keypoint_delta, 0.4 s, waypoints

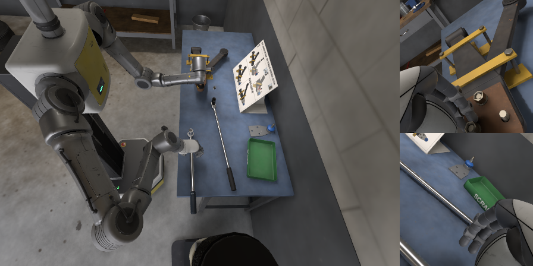R 11 879 389, 0 100 0, 97 0 25, 43, tips 14 21 134, 25 81 135, 7 80 136, -11 81 131. L 43 929 963, 1 100 -1, 17 -1 -98, 9, tips 16 -37 134, 26 -64 135, 7 -61 134, -11 -46 61. Base. Camera 1025, 6 87 50, 100 -7 0

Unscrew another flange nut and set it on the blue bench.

R501501500495499499504499501t500499500m500500500r500500500 L505500496507501517491500491t500485495i499505499m499503498r500500500 B500500500
